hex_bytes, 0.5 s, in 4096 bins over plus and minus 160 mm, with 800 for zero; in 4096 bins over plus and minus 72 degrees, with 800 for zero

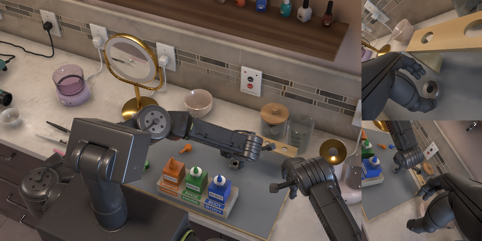R 203 1057 709, 0 100 1, -5 -1 100, 46, tips 12 10 104, 20 68 105, 5 69 106, -8 34 55, -18 33 50. L 93 1282 963, 0 100 0, 39 0 -92, 48, tips 13 -10 105, 20 -71 106, 5 -70 105, -8 -34 55, -18 -33 49. Base. Camera 2192, -5 75 66, 100 6 0

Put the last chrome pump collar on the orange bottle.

8008008008008008006DA8008008008008008008008008008008008008008008008017FB8B48008008006D88027F47FF80080E7F77FF80C8017F47FC7FF80B80080C800800800
